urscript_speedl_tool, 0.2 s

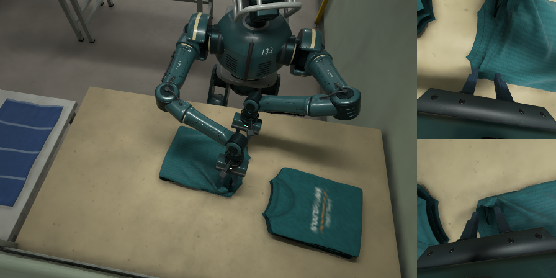R 83 1036 374, -9 96 -28, -96 -1 29, 35. L 144 1033 556, -13 97 -22, -96 -6 28, 35. Base. Camera 1934, 0 88 48, 100 -1 0

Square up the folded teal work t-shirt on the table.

speedl(in_tool([0.000, 0.000, 0.000, 0.00, 0.00, 0.00]), a=5) # right
rq_move(174) # right
speedl(in_tool([-0.002, 0.001, 0.000, 0.00, 0.00, 0.00]), a=5) # left
rq_move(173) # left
set_base([0.000, 0.000, 0.00])
